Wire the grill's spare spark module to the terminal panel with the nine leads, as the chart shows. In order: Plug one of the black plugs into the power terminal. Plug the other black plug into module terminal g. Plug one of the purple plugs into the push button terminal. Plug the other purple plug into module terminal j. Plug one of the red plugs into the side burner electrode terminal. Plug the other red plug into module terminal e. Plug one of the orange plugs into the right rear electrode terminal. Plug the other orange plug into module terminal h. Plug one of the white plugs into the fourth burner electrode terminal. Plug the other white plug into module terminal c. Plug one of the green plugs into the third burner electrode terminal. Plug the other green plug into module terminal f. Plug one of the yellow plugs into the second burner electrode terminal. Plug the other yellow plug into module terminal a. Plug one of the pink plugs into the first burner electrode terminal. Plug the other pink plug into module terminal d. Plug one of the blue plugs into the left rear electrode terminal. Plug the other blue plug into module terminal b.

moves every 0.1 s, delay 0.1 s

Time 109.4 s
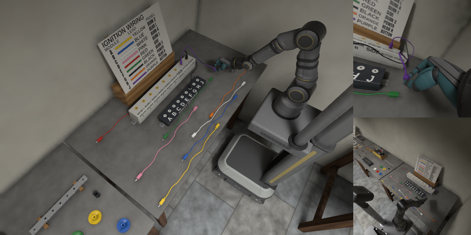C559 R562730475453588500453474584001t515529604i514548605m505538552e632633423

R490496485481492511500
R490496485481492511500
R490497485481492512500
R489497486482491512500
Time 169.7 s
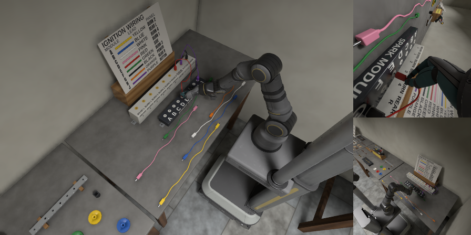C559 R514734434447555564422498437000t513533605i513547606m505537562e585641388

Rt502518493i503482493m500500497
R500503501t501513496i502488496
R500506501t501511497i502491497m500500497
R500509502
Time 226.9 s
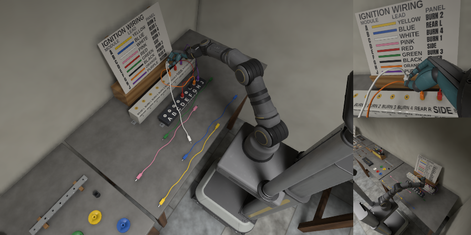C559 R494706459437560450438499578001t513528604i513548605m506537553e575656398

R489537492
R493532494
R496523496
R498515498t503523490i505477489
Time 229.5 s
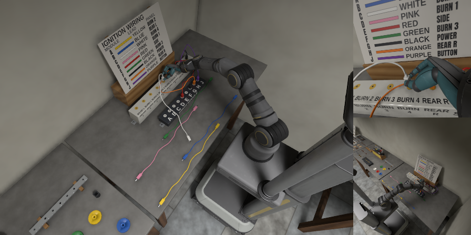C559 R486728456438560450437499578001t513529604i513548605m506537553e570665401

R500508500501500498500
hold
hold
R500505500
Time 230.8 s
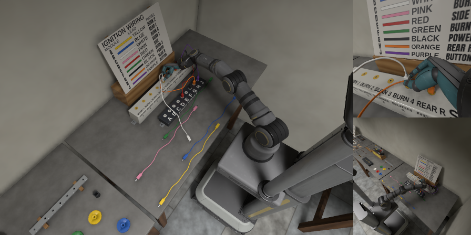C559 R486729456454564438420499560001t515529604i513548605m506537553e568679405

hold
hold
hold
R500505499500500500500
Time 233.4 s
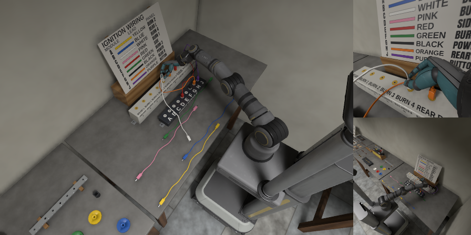C559 R486724455459563435415499553001t513530605i513550605m505536562e567685407

Rt500505500i501495500
Rt500503499i500497499
Rt500509497i501491497m500500499
Rt501514495i502487495m500500497
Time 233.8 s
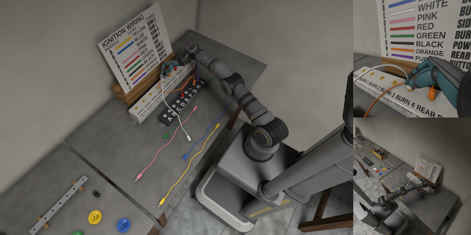C559 R486724455459563435415499553000t513532605i514548606m505536562e567685407

Rt501515495i502486495
R501502500i502486495m500500497
R501505500i503485495m500500497
R501508500t501515494i503484494
R500511500t501517493i503483493m500500497
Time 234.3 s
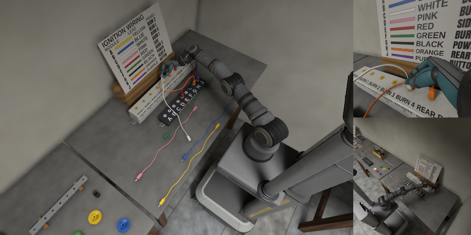C559 R486725455458563435415499553000t513533605i514547606m505536558e567685407

R500512500t500518493i501482492
R500514501m500500497
R500516501
R500513501
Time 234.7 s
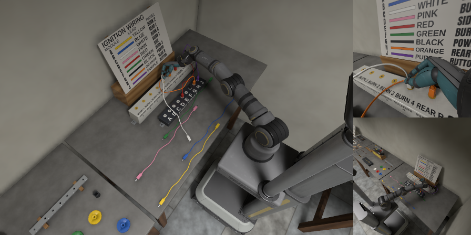C559 R486727455458563435415499553000t515534605i516547606m505536555e567686407

R500514500m500501499
R500515501
hold
R500513501
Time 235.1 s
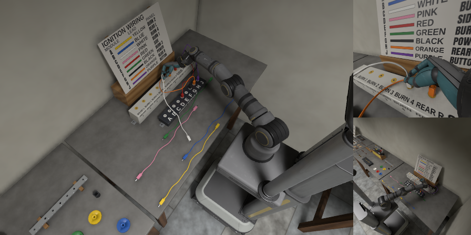C559 R487727455458563435415498553000t517535605i517547606m505537553e567688407

R500507500
R499500500
R499496500
R499493500
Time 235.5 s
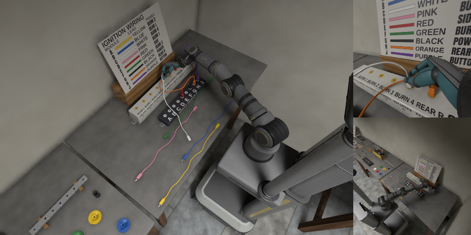C559 R487727455458563435415499553000t517535605i517547606m505537553e567687407

R500494501
hold
hold
Rm500501499
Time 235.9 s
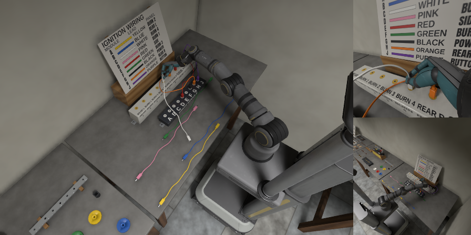C559 R486726455459563435415500553000t512535604i516542605m505537553e567685406

R501498502
hold
hold
R500500500500500500500
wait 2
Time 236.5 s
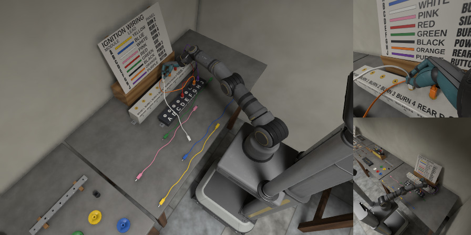C559 R486726455459563434415500553000t512536604i516542605m505538552e567685406

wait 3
R500500500
hold
hold
R500499501t503512495i500489495m500499501
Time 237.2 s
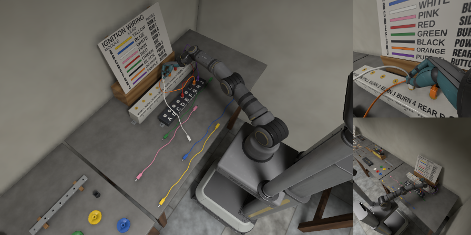C559 R486726454459563434415500553000t511536604i516542605m505538552e567684406

R501498503t502500499i499501499m500499504
R501498503t501487500i497513501m500498507
Rt502484500i498517501m500500506
Rt500485500i497517500m500500503
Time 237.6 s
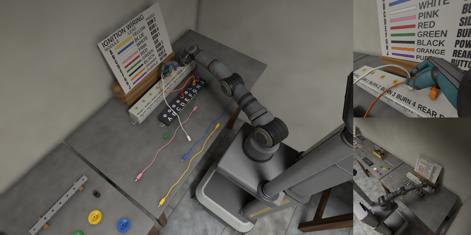C559 R486725455459564435415500553000t512530604i514548605m505536558e567685406

Rt500492500i499509500m500500502
R500499500i500503500m500500502
Ri500499500
R501498501m500500502
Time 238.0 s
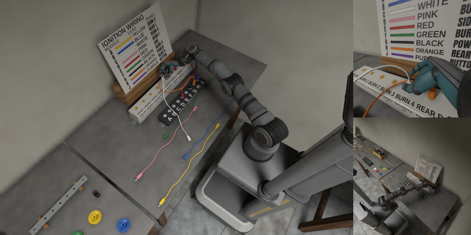C559 R486725455459563435415500553017t513519604i513560605m505537560e567685407

R502497502t500501500i500499500
R504493506
R507487511e507527506
R507487510
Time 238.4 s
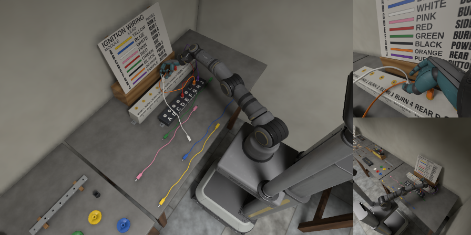C559 R487723457459563435415500553016t513520604i513560605m505537562e568686407

R505492506
R502497501
Re501509501
R500500500500500500500
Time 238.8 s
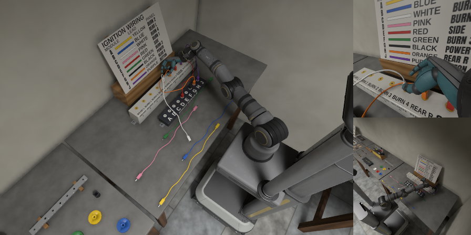C559 R489721459459564435415500553016t513520604i513560605m505537562e569693409

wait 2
R500496503500502500500
R502493502500505500500
R506487500500510500500
R509481495500513500500
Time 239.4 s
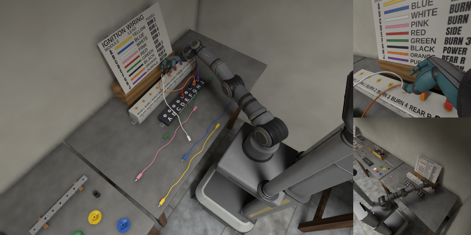C559 R489720460456563436417500556016t513520604i513560605m505537562e569690408

R513476494500517500500
R515474494500520500500
R517473488500518499500
R519476481500514499500
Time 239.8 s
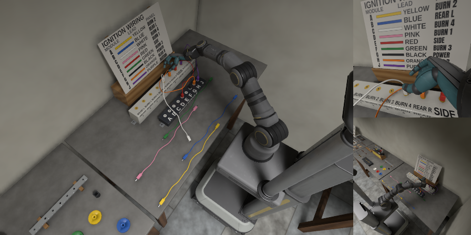C559 R493711458443563448432499573016t513520604i513560605m505537562e572662400

R521482472501505499500
R523488464502497500500
R525495456502488500500
R526500450502482499500
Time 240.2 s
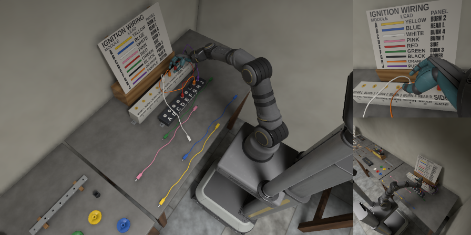C559 R500704448440564452436498577016t513520604i513560605m505537562e578646389

R526504446502478499500
R526505445502477499500
R526505444502477500500
R526504445502476500500
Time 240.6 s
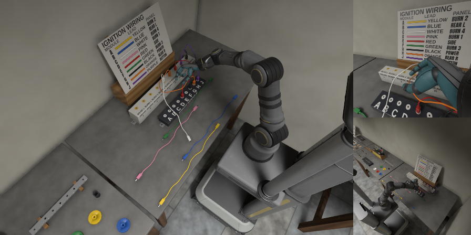C559 R510705428454567441419496558016t513520604i513560605m505537562e583639382

R526504444502476500500
R527504445502476499500
R527504444502477499500
R525505445502477499500
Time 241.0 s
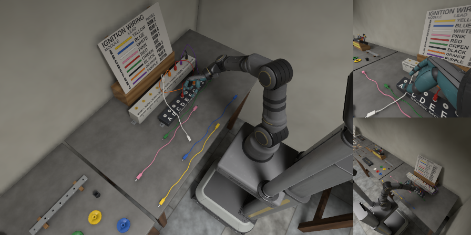C559 R521707408472569433406494533016t513520604i513560605m505537562e587635376

R520509449502476499500
R514515456501476499500
R503524466500476499500
R493533476500477498500
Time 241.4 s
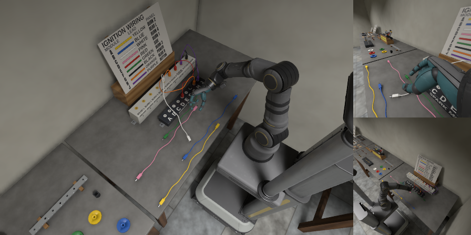C559 R528711389492571430400494505016t513520604i513560605m505537562e589632370

R482542486499477497500
R475548492499478496500
R474550494499480497500
R477549493499482497500
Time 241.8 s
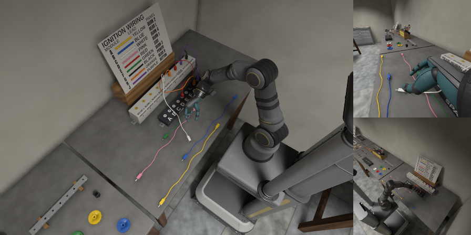C559 R523726384515570430403498477016t513520604i513560605m505537562e579640381

R484543492500487498500
R490535491500491499500
R496524492500495500500
R500515494
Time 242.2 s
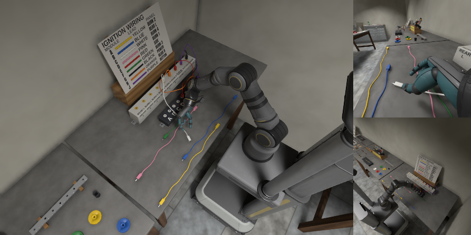C559 R517741381528569433408500461016t513520604i513560605m505537562e567653388

R501507497
hold
hold
hold
R502504497501500500500
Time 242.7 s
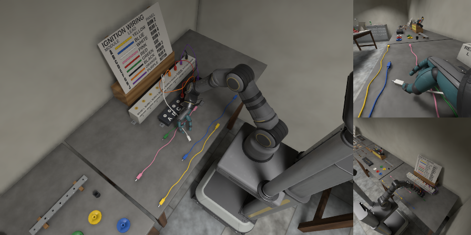C559 R517744380529569433408500460016t513520604i513560605m505537562e565655389

R505508492
R507513487
R508515485
R507514487
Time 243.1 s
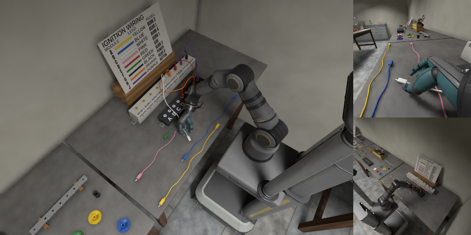C559 R519747377529569434408500460016t513520604i513560605m505537562e565655389

R505510490
R503505495
R501502498
hold
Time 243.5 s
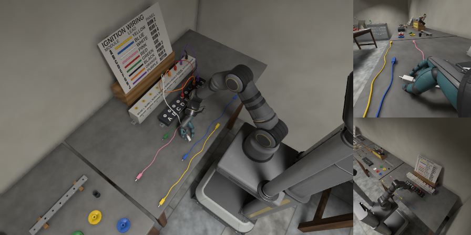C559 R521751373529569434408500460016t513520604i513560605m505537562e564656389

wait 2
Rt500504500i500496500
hold
Rt500504500i500496500
Rt500504500i500496500
